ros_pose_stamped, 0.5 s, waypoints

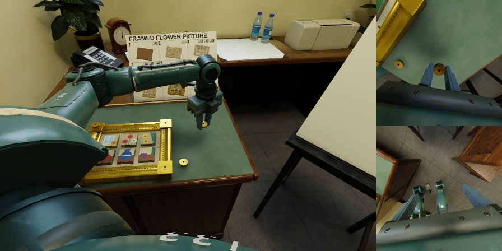R 373 -185 1047, 0 0 -100, 0 -100 0, 110. L 505 294 840, 1 0 -100, 96 -27 1, 26. Base. Head 37 43. Camera 95 50 1273, 58 44 -68, 61 -80 0
right_pose: {position: {x: 0.3732, y: -0.1847, z: 1.0471}, orientation: {x: -1.000, y: 0.000, z: 0.000, w: 0.000}}
right_gripper: {position: 0.1100}
left_pose: {position: {x: 0.5053, y: 0.2937, z: 0.8397}, orientation: {x: 0.796, y: 0.606, z: 0.004, w: 0.004}}
left_gripper: {position: 0.0259}
base: {forward: 0.0000, left: 0.0000, turn_left: 0.000}
head: {pan: 0.650, tilt: 0.750}

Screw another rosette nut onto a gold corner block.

right_pose: {position: {x: 0.3732, y: -0.1847, z: 1.0470}, orientation: {x: -1.000, y: 0.000, z: 0.000, w: 0.000}}
left_pose: {position: {x: 0.4717, y: 0.3997, z: 0.8398}, orientation: {x: 0.592, y: 0.806, z: 0.001, w: -0.001}}
left_gripper: {position: 0.0011}
base: {forward: 0.0000, left: -0.0001, turn_left: 0.000}
head: {pan: 0.648, tilt: 0.750}
